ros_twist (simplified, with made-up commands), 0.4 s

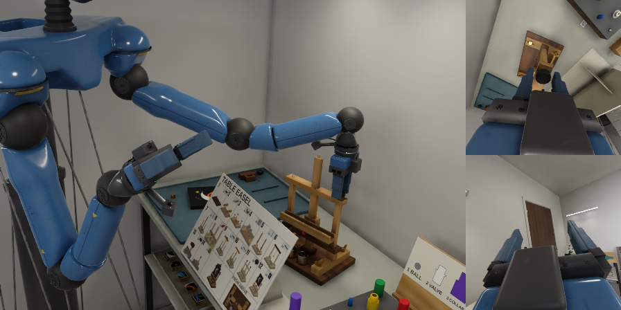R 527 -278 612, 80 -11 59, -14 -99 0, 94. L 721 329 283, 0 0 -100, -26 -97 0, 39. Base. Camera 892 -984 943, -34 85 -40, 92 38 3

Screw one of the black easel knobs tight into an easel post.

right_twist: {linear: {x: 0.000, y: 0.000, z: 0.000}, angular: {x: 0.00, y: 0.00, z: 0.00}}
right_gripper: {position: 0.094}
left_twist: {linear: {x: 0.001, y: 0.001, z: 0.000}, angular: {x: 0.00, y: 0.00, z: 2.06}}
left_gripper: {position: 0.039}
cmd_vel: {linear: {x: 0.000, y: 0.000}, angular: {z: 0.000}}
